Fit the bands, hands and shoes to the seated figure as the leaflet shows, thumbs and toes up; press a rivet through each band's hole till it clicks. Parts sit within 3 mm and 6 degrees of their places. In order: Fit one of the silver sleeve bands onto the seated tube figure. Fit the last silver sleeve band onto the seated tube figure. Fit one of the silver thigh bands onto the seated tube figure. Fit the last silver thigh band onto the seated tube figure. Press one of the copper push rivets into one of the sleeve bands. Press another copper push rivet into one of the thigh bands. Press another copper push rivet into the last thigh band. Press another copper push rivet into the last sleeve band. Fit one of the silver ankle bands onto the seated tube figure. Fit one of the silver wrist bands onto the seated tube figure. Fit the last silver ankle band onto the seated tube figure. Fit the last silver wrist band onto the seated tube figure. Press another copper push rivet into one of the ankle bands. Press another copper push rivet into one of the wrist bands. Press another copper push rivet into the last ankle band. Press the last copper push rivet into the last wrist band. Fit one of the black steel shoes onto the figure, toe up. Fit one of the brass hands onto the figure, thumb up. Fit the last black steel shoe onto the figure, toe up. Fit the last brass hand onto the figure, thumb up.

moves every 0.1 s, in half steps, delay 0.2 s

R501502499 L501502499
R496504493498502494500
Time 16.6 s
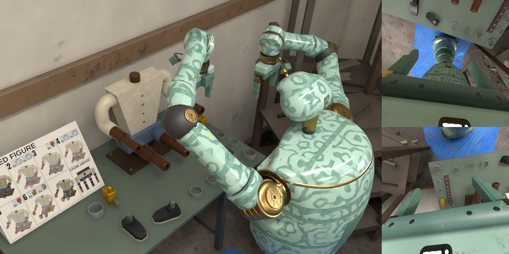C537 R573709580500600500436500423110e634683608 L508691530500600500565500576110e494658462

R491506484492508485500e473480494
R483510472487516474500e454466487
R477514459484524464500e434468486
R470516452481530458500
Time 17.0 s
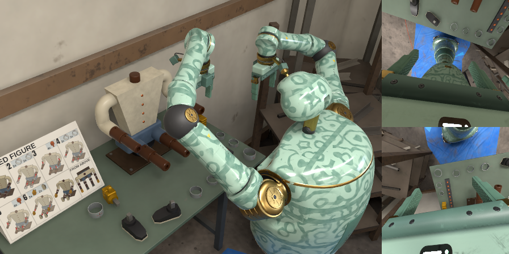C537 R572710577508600496433502426110e632682608 L508691530500600499565500576110e494658462

R466516447479534455500
R466520444476536455500
R464522444474538456500
R461522444474538459500
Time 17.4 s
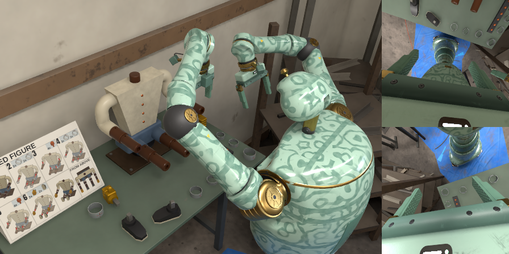C537 R565713567536590476421516441110e615678605 L508691530500600499565500576110e494658462

R459524445474540459494
R458528447474540459500
R453530448474542459496
R450532450475542460500
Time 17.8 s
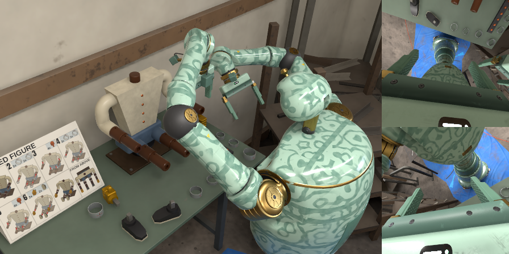C537 R557717555551569449415534461104e599689605 L508691530500600499565500576110e494658462

R447536453477544462496
R445538456480546462500
R442538456480548462497
R439540458481550463500e502566496
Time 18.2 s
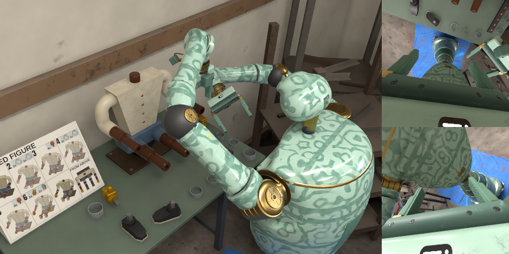C537 R545724545548542423419555479096e590706604 L508691530500600499565500576110e494658462

R436540461482550462496e507558496
R433542463485552462500
R431544465485552462497
R430544466485552462500
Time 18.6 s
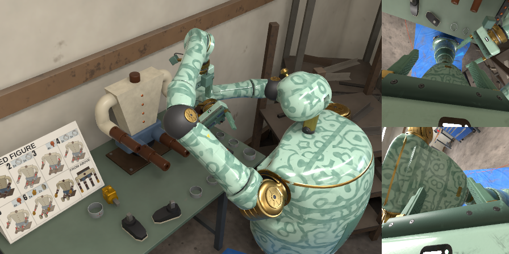C537 R532732536527520406434575497089e589721602 L508691530500600499565500576110e494658462

R428548467488552462496
R427552469488552462500
R427554472489552464496
R429556475491552463500
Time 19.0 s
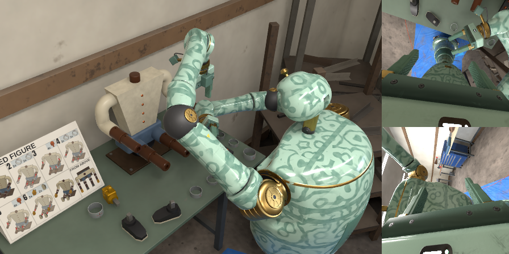C537 R516741529495507400460591508082e590733600 L508691530500600499565500576110e494658462

R432556478491552463497
R437556481491554463500
R443554487492554464496
R449552494494554466500
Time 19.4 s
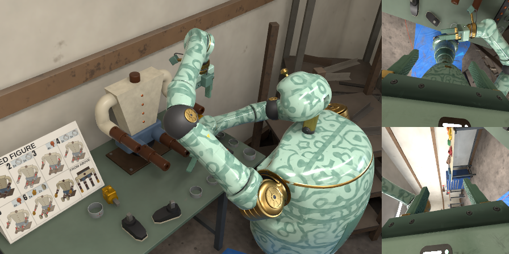C537 R501753523462505408491599509075e591742596 L508691530500600499565500576110e494658462

R456552499494552466500
R466548506492552464500
R474546513494552463500
R483548517494552463500
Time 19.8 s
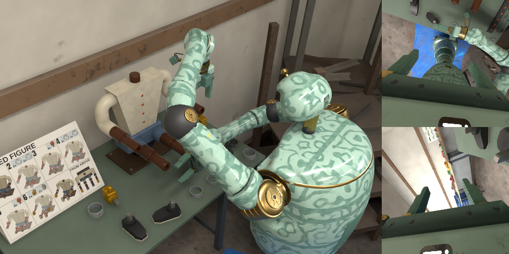C537 R491765521433515427521598501071e591744595 L508691530500600499565500576110e494658462

R493548522495552461497e464438502
R505550527497550460500e468444497
R517552531497548457500e468446494
R523550535497548457500e468448491
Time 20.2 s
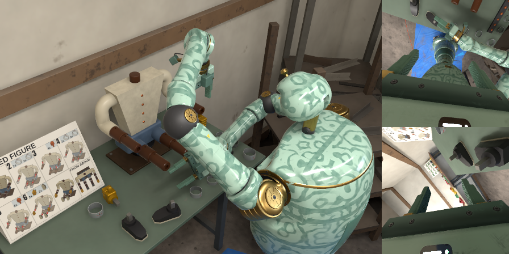C537 R488775525418534454546587483068e585734596 L508691530500600499565500576110e494658462

R531550534496546456500
R536548535494544454500
R542544535493542453500
R545540535493542453500
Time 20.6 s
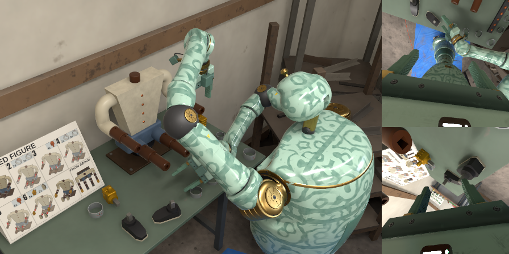C537 R493786532422558479561568461068e579725595 L508691530500600499565500576110e494658462

R546538534492542451500
R548536535492544451500
R549532534490544453500
R553528533490542453500
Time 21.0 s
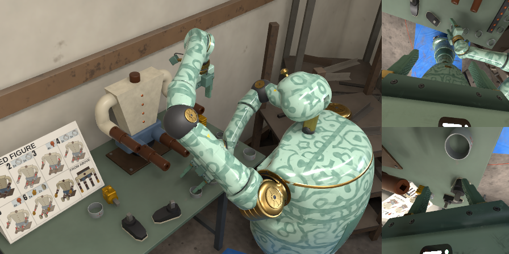C537 R503794539443582496565542437068e575718592 L508691530500600499565500576110e494658462

R555526532490542453500
R555524529491540454500
R552522526493536456500
R544516520492530461500
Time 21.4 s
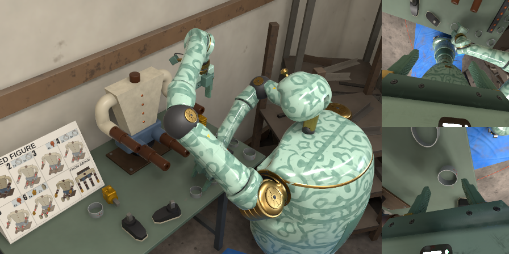C537 R514801546474597502552516416068e573712590 L508691530500600499565500576110e494658462

R532510512493522471500
R519506507497514484500
hold
R501500501499500499500
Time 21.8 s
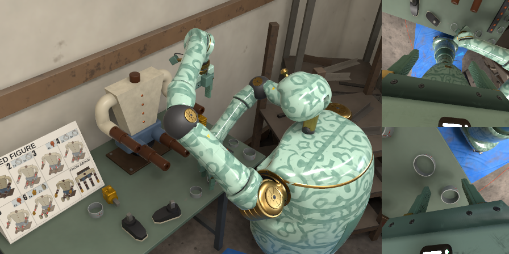C537 R522804550499600500536501407068e571712589 L508691530500600499565500576110e494658462

hold
hold
hold
hold
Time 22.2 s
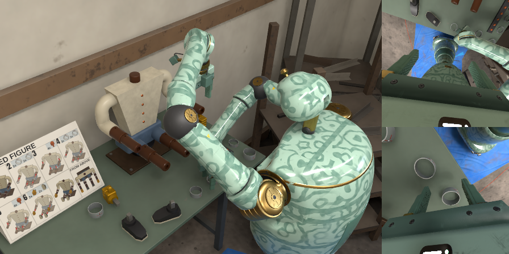C537 R523804550500600499535499406068e572712590 L508691530500600499565500576110e494658462

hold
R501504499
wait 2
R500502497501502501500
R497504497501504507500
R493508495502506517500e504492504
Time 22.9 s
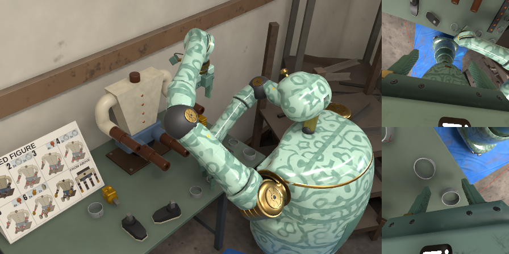C537 R523804550500600500535500406068e572712590 L508691530500600499565500576110e494658462

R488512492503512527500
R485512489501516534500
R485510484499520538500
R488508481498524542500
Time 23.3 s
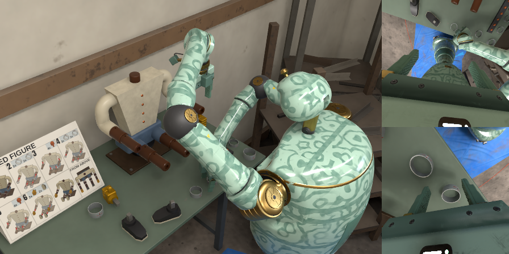C537 R521805549486599502528506404068e572712590 L508691530500600499565500576110e494658462

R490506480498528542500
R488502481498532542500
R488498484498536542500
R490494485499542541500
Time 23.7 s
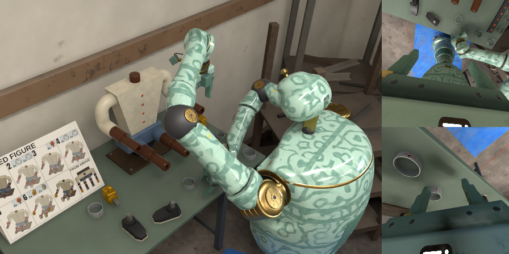C537 R518807545458591506507510401068e575717593 L508691530500600500565500576110e494658462

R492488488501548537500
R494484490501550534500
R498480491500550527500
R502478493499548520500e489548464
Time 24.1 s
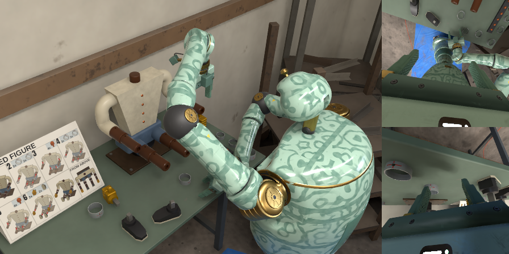C537 R516804542440576523472506404068e577731591 L508691530500600499565500576110e494658462

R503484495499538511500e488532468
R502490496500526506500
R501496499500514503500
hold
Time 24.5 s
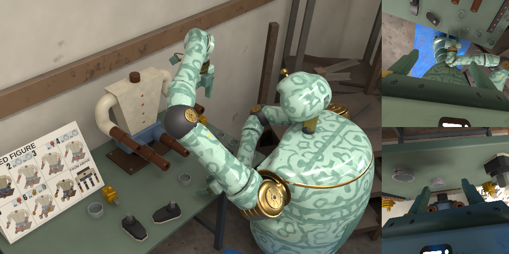C537 R516800541441570541444500417068e576742584 L508691530500600499565500576110e494658462

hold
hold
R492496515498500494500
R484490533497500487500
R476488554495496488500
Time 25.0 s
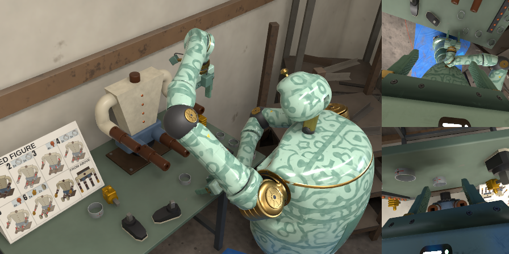C537 R516800541442569543440500420068e575744583 L508691530500600499565500576110e494658462

R468490566495490494500
R465494563498486504500e526464541
R467500551505486512500
R474510534505490509500
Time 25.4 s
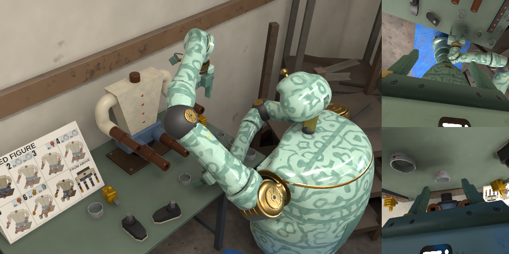C537 R511797551445574539443501418068e578737590 L508691530500600500565500576110e494658462

R480520520502496506500
R490516509
hold
hold
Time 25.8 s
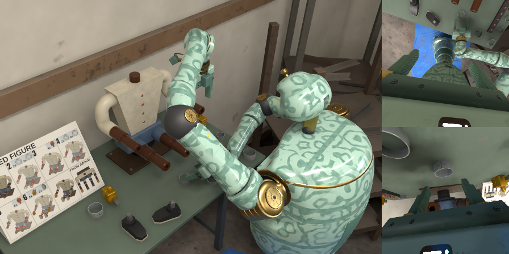C537 R505799559438570536449500414068e581735593 L508691530500600500565500576110e494658462

hold
R491520505500498500500
R482540513
R478546514500498500500
R478540514e491508487
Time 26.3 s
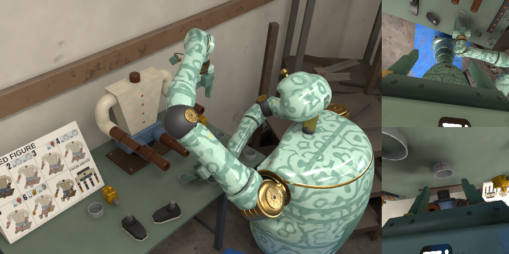C537 R504801560438569536449500414068e581736592 L508691530500600500565500576110e494658462

R480536510e488504487
R482532510
R490520506
hold
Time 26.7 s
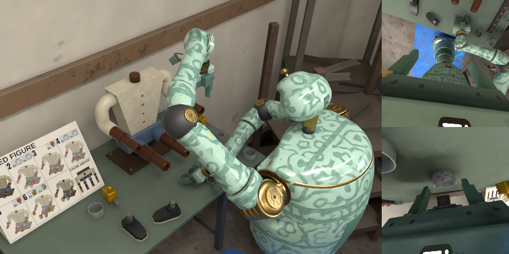C537 R499809563438569536450500413068e579739589 L508691530500600499565500576110e494658462

hold
R500502500500500500480
R500502500
hold
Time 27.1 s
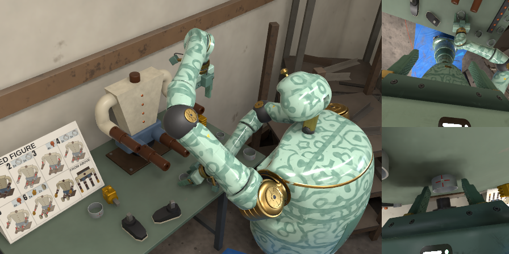C537 R497812564438570536450500413068e579740588 L508691530500600499565500576110e494658462

hold
hold
R500502500500500500496
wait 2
R501478499
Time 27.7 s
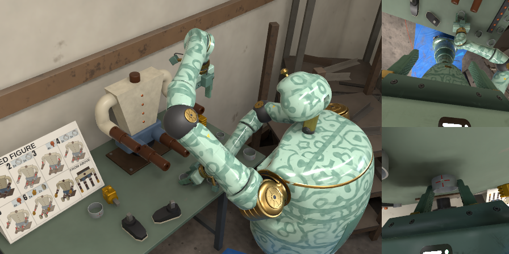C537 R497812564438570536450500413051e579740588 L508691530500600499565500576110e494658462

R504456499501496499500
R511448498510482496500
R519452497519468494500e511448530
R526454496527456492500e511438530
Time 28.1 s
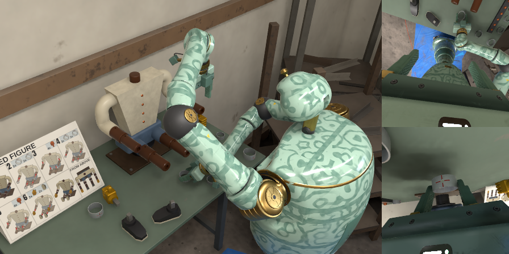C537 R498806564437570535453501412051e579737590 L508691530500600500565500576110e494658462

R529458496532452488500e511436528
R530462495536450487500e509434522
R532464493538452485500e505430517
R533460495539454484500e502426511
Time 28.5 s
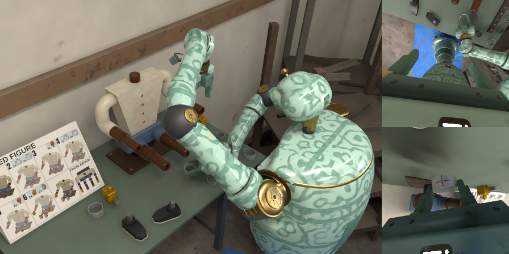C537 R503796563431567528484523404051e582726597 L508691530500600499565500576110e494658462

R536460498539456481500e511434512
R535456501541456480500e515438511
R535454503544458477500e516444509
R535454509545462476500e515442505
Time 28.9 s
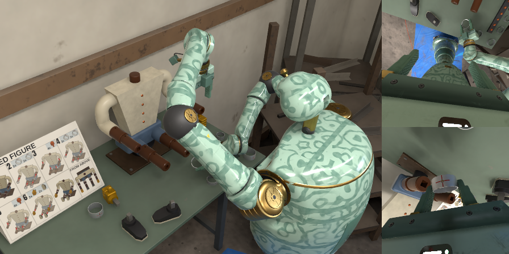C537 R511787562431568523521550416051e584712600 L508691530500600500565500576110e494658462

R535450512545464476500e513430499
R536450516545464476500e516434499
R534448520545466473500e517428493
R532442527547468472500e518418487
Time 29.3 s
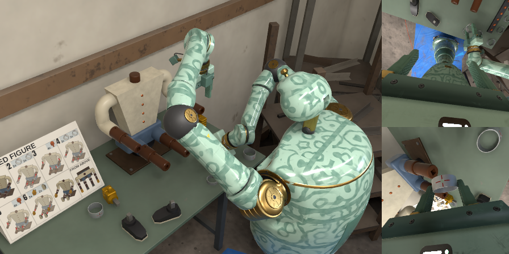C537 R519776564435571527551567446051e587699601 L508691530500600499565500576110e494658462

R532440533548468470500e525426489
R530438540547470469500e534436494
R530440548543472467500
R528438555539472468500e553440493
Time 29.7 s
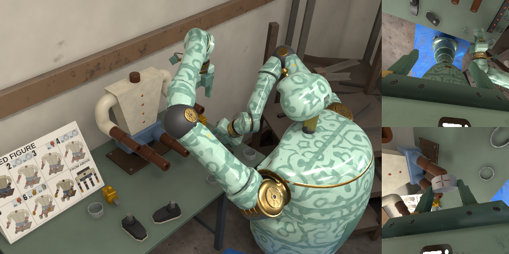C537 R526763571442573536574565486051e592684599 L508691530500600500565500576110e494658462

R526440560537474470500e561462505
R526440562534476469500e562472506
R525440564533478471500e559474503
R525438564532478469500e560484508
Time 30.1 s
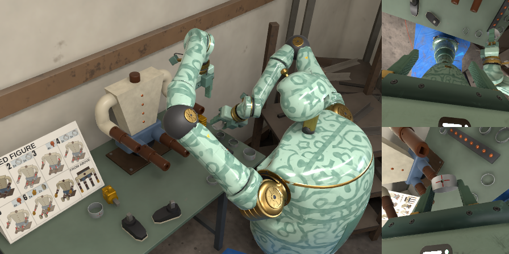C537 R532750583451574546587546519051e603673599 L508691530500600500565500576110e494658462

R525436564530478468500e556490506
R523436562527480468500
R521442556524482470500
R514456543517486477500
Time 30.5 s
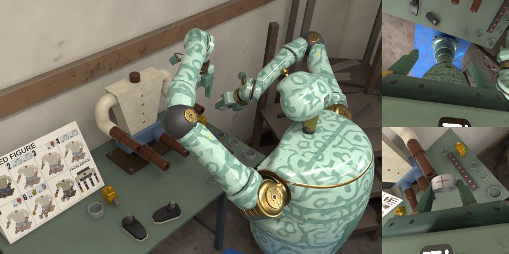C537 R537736596459573555589519542051e616670601 L508691530500600500565500576110e494658462

R510472529512492484500
R505486514506496492500
hold
hold
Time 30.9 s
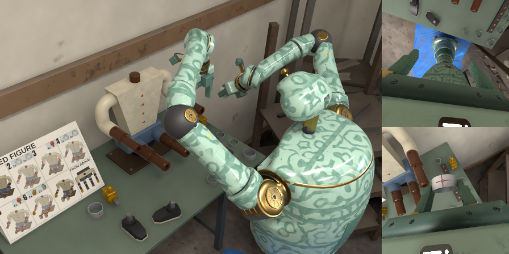C537 R540728605465572560586500551051e623667600 L508691530500600499565500576110e494658462

R500502500
hold
B501506503
B503517509
B506528516
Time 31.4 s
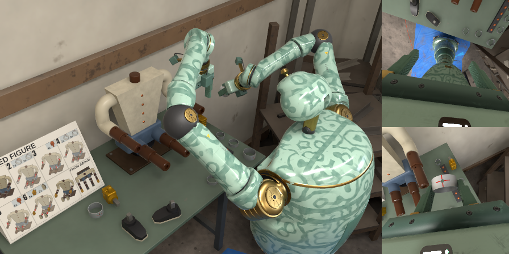C537 R539727605464572560586500551051e623667600 L508691530500600499565500576110e494658462

B508538522
B509548526
B510555530
B511560533
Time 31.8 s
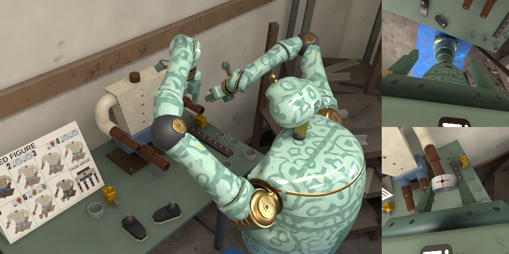C537 R522727593461572558583500556051e609667594 L495691516500600499561501579110e486658450

B512563535
B512563535
B511561534
B510557531
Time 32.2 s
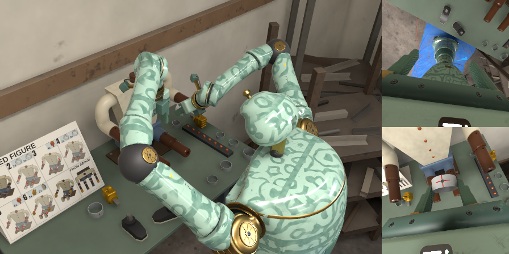C537 R491727568456572554577500564051e579667578 L471691488500600500553500585110e470658423

R505502501500500500500 B510550527
B508541523
B506531517
B504519510
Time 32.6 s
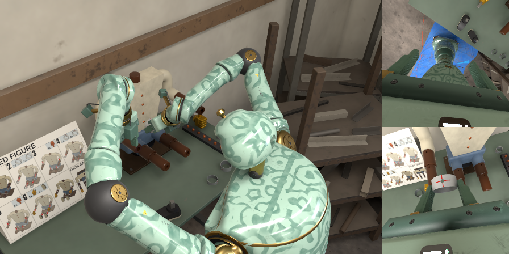C537 R466727542452572550571499570051e551667560 L453691461500600500545500589110e458658395

R506500504
hold
hold
hold
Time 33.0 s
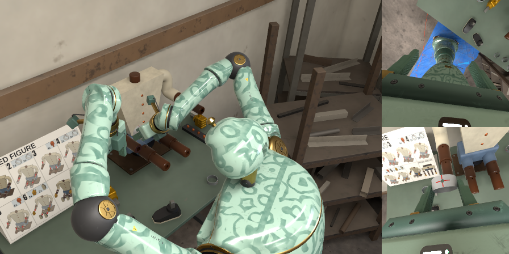C537 R459727535450572549570499572051e541667552 L448691454500600500543500590110e453658385

hold
hold
hold
R503504501
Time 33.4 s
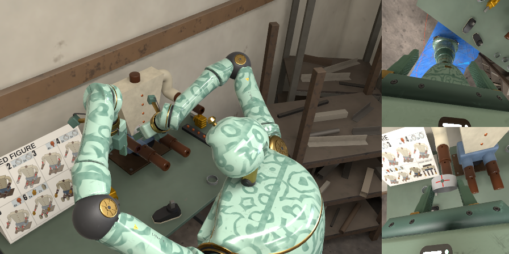C537 R459727535450572548569500572051e541667552 L448691454500600500543500590110e454658385

R504518500499496498500
R507536501499490498500
R510558502500486500500e505552533
R512574501501488502500e497566535
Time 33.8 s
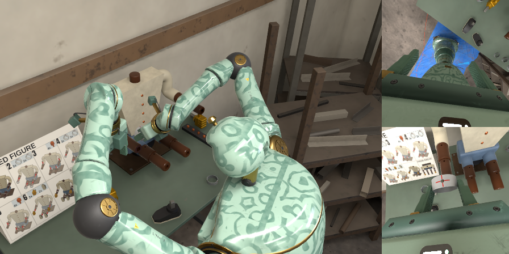C537 R460730535450572547568499573051e541668553 L449691454500600500543500590110e454658385

R509580500503498505500
R504576496503506505500e469544509
R498560492501510502500e463536503
R496542496496514497500e467522496
